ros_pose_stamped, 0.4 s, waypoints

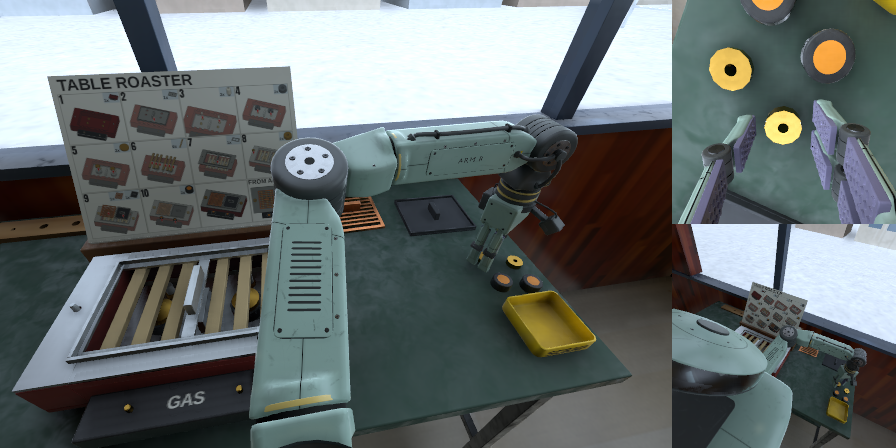R 609 -397 28, 0 0 -100, -50 87 0, 46. Base. Camera 239 -14 477, 75 -13 -65, -17 -99 0
pose: {position: {x: 0.6093, y: -0.3975, z: 0.0278}, orientation: {x: -0.258, y: 0.966, z: -0.002, w: 0.002}}
gripper: {position: 0.0459}
base: {forward: 0.0000, left: 0.0000, turn_left: 0.000}

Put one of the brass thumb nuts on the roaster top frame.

pose: {position: {x: 0.6094, y: -0.3975, z: 0.0280}, orientation: {x: -0.258, y: 0.966, z: -0.002, w: 0.002}}
gripper: {position: 0.0158}
base: {forward: 0.0000, left: 0.0001, turn_left: 0.000}
